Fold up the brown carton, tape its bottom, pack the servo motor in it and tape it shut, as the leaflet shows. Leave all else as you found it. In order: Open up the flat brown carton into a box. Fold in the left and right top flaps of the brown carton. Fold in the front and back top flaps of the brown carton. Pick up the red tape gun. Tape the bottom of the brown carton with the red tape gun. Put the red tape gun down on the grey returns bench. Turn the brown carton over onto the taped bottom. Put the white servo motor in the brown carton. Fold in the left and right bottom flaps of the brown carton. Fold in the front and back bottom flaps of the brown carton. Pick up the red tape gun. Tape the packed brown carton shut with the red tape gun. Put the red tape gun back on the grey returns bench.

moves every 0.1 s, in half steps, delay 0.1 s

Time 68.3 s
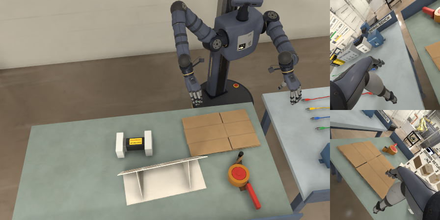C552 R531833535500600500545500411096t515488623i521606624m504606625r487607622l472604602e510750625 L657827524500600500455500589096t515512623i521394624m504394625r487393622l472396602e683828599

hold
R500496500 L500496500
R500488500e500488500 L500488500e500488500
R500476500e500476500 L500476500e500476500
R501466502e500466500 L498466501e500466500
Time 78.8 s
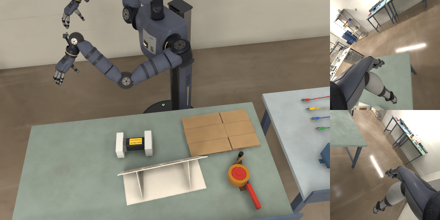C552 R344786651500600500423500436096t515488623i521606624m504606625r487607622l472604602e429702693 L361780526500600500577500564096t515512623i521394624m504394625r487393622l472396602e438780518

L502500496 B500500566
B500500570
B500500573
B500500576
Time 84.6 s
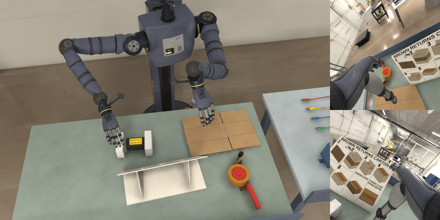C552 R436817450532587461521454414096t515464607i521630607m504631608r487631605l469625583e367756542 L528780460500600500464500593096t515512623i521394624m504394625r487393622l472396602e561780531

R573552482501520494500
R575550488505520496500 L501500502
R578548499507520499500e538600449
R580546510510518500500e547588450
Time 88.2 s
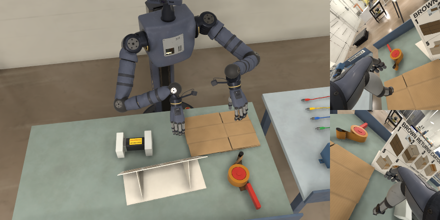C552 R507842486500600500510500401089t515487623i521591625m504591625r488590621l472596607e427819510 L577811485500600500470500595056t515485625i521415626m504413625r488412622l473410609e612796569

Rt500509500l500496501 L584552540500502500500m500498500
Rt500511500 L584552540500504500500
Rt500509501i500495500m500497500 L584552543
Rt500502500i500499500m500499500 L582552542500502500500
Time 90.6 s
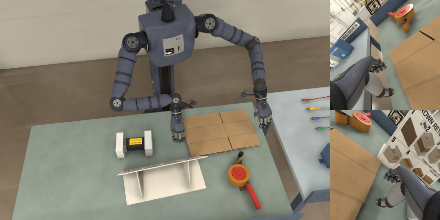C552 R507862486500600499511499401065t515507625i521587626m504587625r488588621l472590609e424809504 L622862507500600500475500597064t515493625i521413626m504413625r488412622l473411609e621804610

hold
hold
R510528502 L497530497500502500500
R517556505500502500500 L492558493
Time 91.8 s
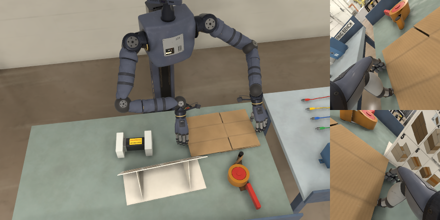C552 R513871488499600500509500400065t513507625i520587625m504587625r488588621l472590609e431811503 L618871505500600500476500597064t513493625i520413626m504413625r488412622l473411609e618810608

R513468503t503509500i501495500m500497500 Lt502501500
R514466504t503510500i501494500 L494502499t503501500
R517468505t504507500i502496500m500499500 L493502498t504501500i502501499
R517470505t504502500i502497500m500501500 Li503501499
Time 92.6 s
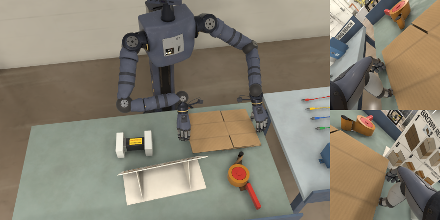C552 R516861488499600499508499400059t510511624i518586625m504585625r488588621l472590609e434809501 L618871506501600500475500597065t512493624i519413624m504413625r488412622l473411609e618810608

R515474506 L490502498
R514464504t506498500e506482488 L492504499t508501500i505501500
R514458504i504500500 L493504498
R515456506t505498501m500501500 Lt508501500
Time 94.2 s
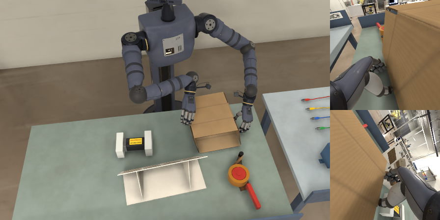C552 R516831493468593481514485402063t512508624i520586625m504586625r488587622l473590609e458775490 L589869505451587492477496597056t514486625i520415626m504415625r488412621l473411609e615814611

R495506509492498519500e546458509 L449494500496502534500t501504500i501500500
R489510506494498515500e535470508 L453496499495502529500t501504500m500499500
R504512505496498514500e540484511 L473494499494500525500
R522510505496498511500e545492515 L500490500498500520500t501503500i501499500
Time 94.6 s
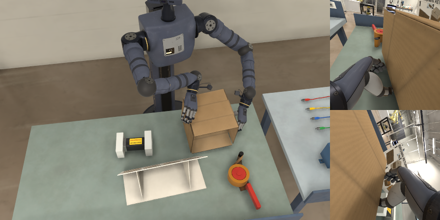C552 R515831494456586474519481404063t513508624i520586625m504587625r488587621l472589609e468765492 L578867505431571489479495598059t514489624i520415626m504415625r488412621l473411609e612818612

R529510507498498507500e545494518 L536474507506500513500
R529512507e534496514 L562456509513500507500
R533514506 L574448509518500503500t500502500i500499500m500499500
R538522506e528530513 L574446509520500502500t500502500
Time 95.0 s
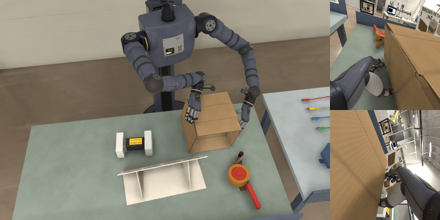C552 R521833495452583472521480404063t514508624i521586625m504587625r488587621l472589609e477763495 L584861506424564491479489597062t515491624i521414626m504414625r488412622l473411609e614815613

R541528506e527546514 L574446509520500502500
R543528506e527552517 L574446509518500503500
R539530507e525548518 L566440509515500503500
R533532506e523546520 L556434509513502503500
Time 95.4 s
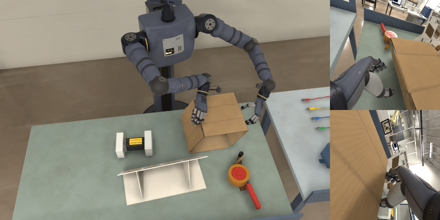C552 R530839497452583473521480404064t514508624i521586625m504587625r488587621l472589609e483772498 L601849508422563500479475594065t515493624i521413626m504413625r488412622l473411609e620807610

R525524506e518534516 L542424507
R515516503e512524511 L527422504502500499500
R506508501 L513450503
L502482499
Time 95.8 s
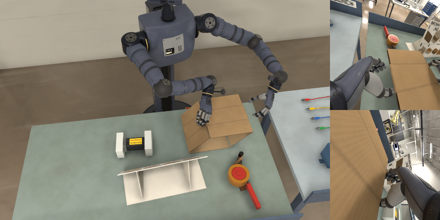C552 R536844498451583472521480404063t514508624i521586625m504587625r488587621l472589609e487780501 L610833510422562503480469593065t515493624i521413626m504413625r488412622l473411609e624799609

hold
hold
R476490496507502487500 L499506498507500502500
R454480494513504472500e429468457 L496510498513500503500
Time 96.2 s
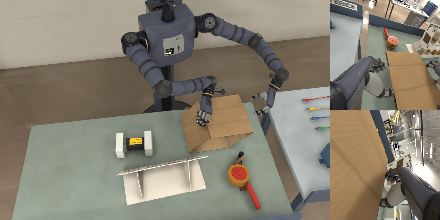C552 R535844498453584473521481404063t514508624i521586625m504587625r488587621l472589609e483780499 L611831510422562504480468593065t515493624i521413626m504413625r488412622l473411609e624798608

R443476490515506467500e418456456 L492510496513500503500
R444476491516506469500e406468460 L490510498513500503500
R447476494519504469500e394488467 L493510498513500503500
R447476494519504469500e386504476 L497512500513500503500
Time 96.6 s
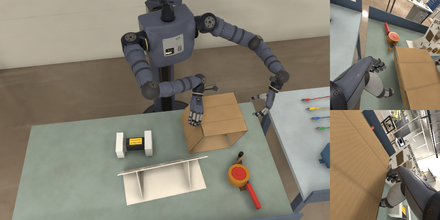C552 R524839497474596485513488402063t515508624i521586625m504587625r488587621l472589609e462773491 L609833510420559510481459589065t515493624i521413626m504413625r488412622l473411609e624799604

R447476491516506469500t500499500i500501500e385504485 L496510498513500503500
R448480490518506468500e385500495 L495510497514500502500
R460492491521506472500 L495510497514500502500
R472506494524506476500 L493510498513502503500
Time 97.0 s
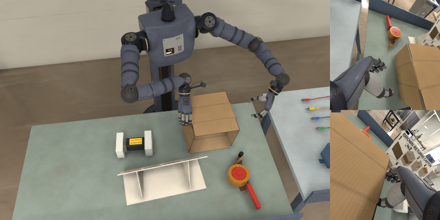C552 R515835496495600497508498400064t515507624i521586625m504587625r488587621l472589609e443773489 L608835509419557515481451585065t515493624i521413626m504413625r488412622l473411609e623799601

R482514494528506477500 L494512499513502503500
R488518494529506479500 L497512497513500503500
R489518493528506477500 L495510497513500503500
R488520494528506477500 L493510498513500503500
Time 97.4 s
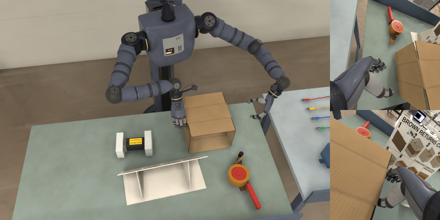C552 R511837495513598518505517402065t515507624i521587625m504587625r488587621l472589609e425777491 L607838509418553521483442580065t515493624i521413626m504413625r488412622l473411609e622799596

R487520493529506479500 L496510498513500503500
R489520493529506479500 L496512498514500502500
R491520495529506482500e458506518 L492512496514500502500
R492520496532508485500 L487512497513500503500
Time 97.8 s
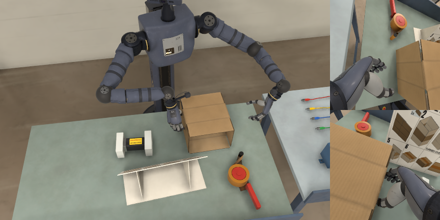C552 R509842494530588538505538408065t515507624i521587625m504587625r488587621l472589609e413781496 L606840509417549526484434573065t515493624i521413626m504413625r488412622l473411609e621800591

R495516497532512489500 L486514498513500503500
R499514496532512492500 L486514498511500501500
R499514496532512495500 L483514495511502501500
R497514497533514496500 L481512495511502501500
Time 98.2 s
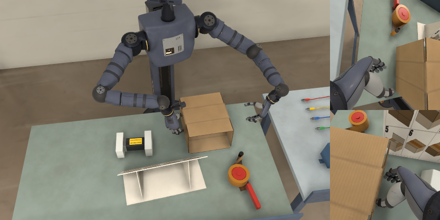C552 R509845494541573555503559419065t514507624i521587625m504587625r488587621l472589609e408782498 L603843508416545531486427567065t515493624i521413626m504413625r488412622l473411609e619800588

R497514497533514496500 L472514494511500501500
R499514498535512495500t501500500 L467516494511500501500
R499514498533512494500 L465516495510502500500
R499516498532512495500 L465514495510502500500
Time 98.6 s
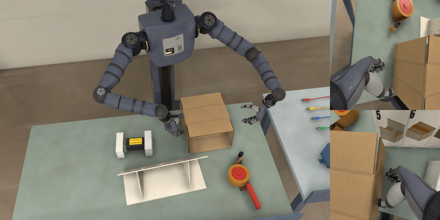C552 R508847494549555567498578438065t514507624i521587625m504587625r488587621l472589609e408786499 L597846507416541535487421560065t515493624i521413626m504413625r488412622l473411609e617802583

R500516500533512496500 L465514495510500500500
R498516501535512495500 L465516495508500501500
R497514500535512495500 L465516495508502501500
R499514498533512496500 L465516495511502501500
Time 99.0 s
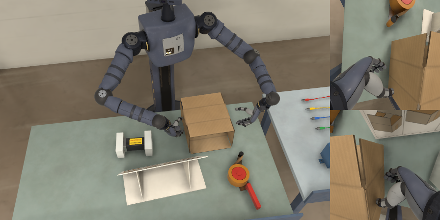C552 R509850494559532574496593463065t515507624i521587625m504587625r488587621l472589609e410792501 L589850506416537539488416553065t515493624i521413626m504413625r488412622l473411609e614805579

R498516501532512495500 L464514493510500500500e491502479
R498516501530512496500 L467514494508502501500
R498510501519508498500e504508502 L482508497
L494502499
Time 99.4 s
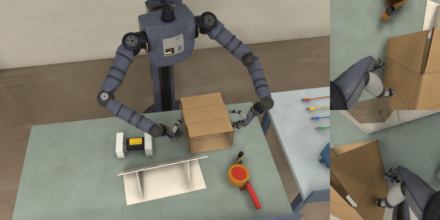C552 R508853494566512574497599486065t515507624i521587625m504587625r488587621l472589609e411796502 L581853505416534543489413547065t515493624i521413626m504413625r488412622l473411609e611805576

hold
R500498500500500500500
hold
L497500500
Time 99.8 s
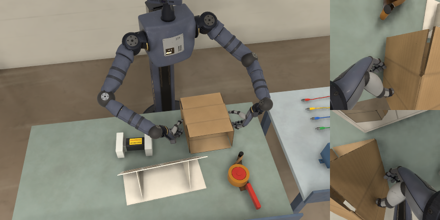C552 R509853494567511574497599487065t515507624i521587625m504587625r488587621l472589609e411796502 L581853505416534543489413547065t515493624i521413626m504413625r488412622l473411609e611805576

R503500500 L486500496
R508500501500502500500 L477500490
R508500501 L481500492502502499500
R504496502497500500500 L490496498499502498500
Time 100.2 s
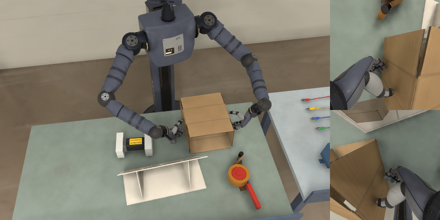C552 R509853494567511573497599487065t514506624i521587625m504587625r488587621l472589609e411796502 L578853504416534543489413547065t515493624i520414626m504413625r488412622l473411609e610806574

R502478506484500500500 L492480499485504497500
R502458509472498500500i501500501 L492460499472508494500
R500448513465498498500 L490450500467510494500i502500500
R499450511465498498500t503500500 L490450500465510492500t503501500i502500500
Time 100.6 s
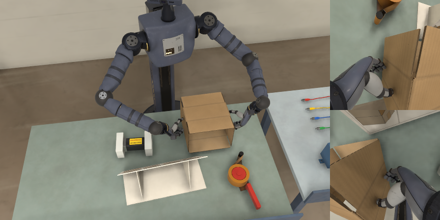C552 R509849495567519572497597476065t513507624i520587625m504587625r488587621l472589609e408793502 L577849503419541542488418556064t513493624i520413625m504413625r488412622l473411609e613805578

R499456511463498499500t504499500i502499500 L490458500465510492500
R499464511463498499500 L490464500465510495500
R500466513464498500500 L490468500465510495500t503502500
R500468513464498500500t504500500 L490470500465508492500t503502500
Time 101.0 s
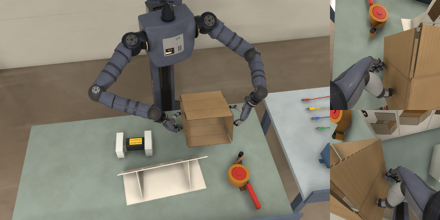C552 R508840497566538565498587450065t514507624i521587625m504587625r488587621l472589609e401785503 L576840503425557535488437576064t514492624i521412625m504413625r488412622l473411609e617803585

R502472512464500500500 L490472500465508492500
R500476510464500500500t504500501 L489476499465508495500t504502500
R500478510466500502500t505500501 L489480499465508495500i502501500
R500480510464500503500e499486498 L490484498464508493500
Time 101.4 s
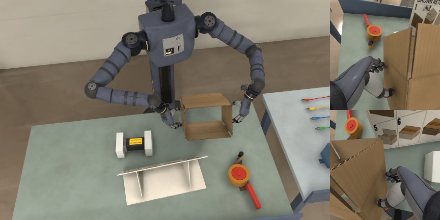C552 R507835498565555552498570429065t514507624i521587625m504587625r488587621l472589609e397781505 L576835502431569522489460591065t514493624i521413625m504413625r488412622l473411609e619803592

R502484509464500503500 L490488498465508495500
R502490506465500505500t505500500 L490492498465506495500
R502492506464500506500 L489494496464506493500
R502494509463502504500t505500500 L490496498464506493500t504501501e504504533
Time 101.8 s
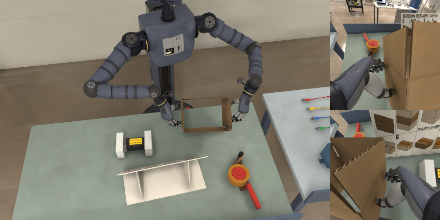C552 R506833499562569536495549413065t515507625i521587625m504587625r488587621l472589609e397780505 L575832500436577506492486599065t515494624i521413625m504413625r488412622l473411609e620804600

R501498517465502505500 L490502503465504495500
R500504523467502506500 L488506510465504495500i501500500
R503506520464502506500 L488506514463504496500t504500500
R504508515464504506500 L488510514463504496500
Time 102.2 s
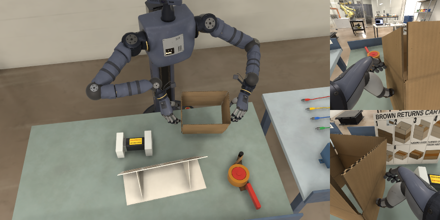C552 R505833501559579515492524403065t515507624i521587625m504587625r488587621l472589609e400784503 L574832500440579487496513599065t515494625i521414625m504413625r488412622l473411609e621806608

R504514512467504506500e545536489 L488520510463504496500
R504522512465504508500e548540490 L487528506465504498500t504500500
R502526519465504508500e549550494 L487530503465502498500
R500526526468504505500t506500500e547552501 L488530502466502496500
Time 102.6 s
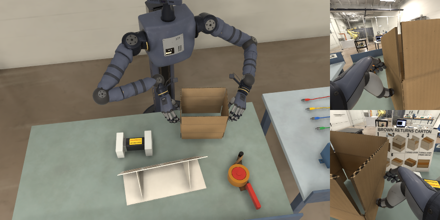C552 R505836503554584491489497401065t514507624i521587625m504587625r488587621l472589609e408792501 L573836501443575467499540592065t515494625i521413625m504413625r488412622l473411609e618810617

R502514519478504502500 L491520502479502499500
L495508504493500501500i501500501
hold
R504502499i501500500
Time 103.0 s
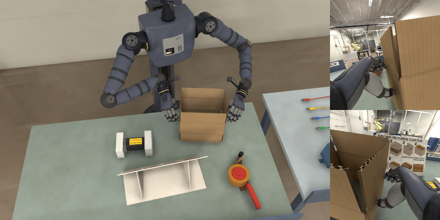C552 R504840506551583477487481403065t515506624i521587625m504587625r488587621l472589609e414799501 L572840501444570455500554584065t515493625i521413626m504413625r488412622l473411609e612817621

hold
hold
Lt503500500
R499492486506498501500 L506494501504500499500
R489476458514494502500t505501500 L526480497513500497500i501500499
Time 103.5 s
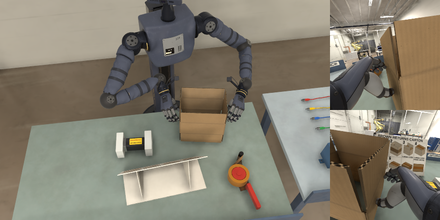C552 R504840506551583477487481403065t515507624i521587625m504587625r488587621l472589609e414799501 L572840501444570456500554584065t515493625i521413626m504413625r488412622l473411609e612817621

R485458450524492501500 L529462495522500495500i501500499
R491444466531490501500t497500500i499500500 L512450496528500493500t498500500i500500499
R498438488532490502500t496500500e466426496 L500444497532498492500i499500500
R497438505534488504500t496500500 L500444497535498492500t497500500e526452459
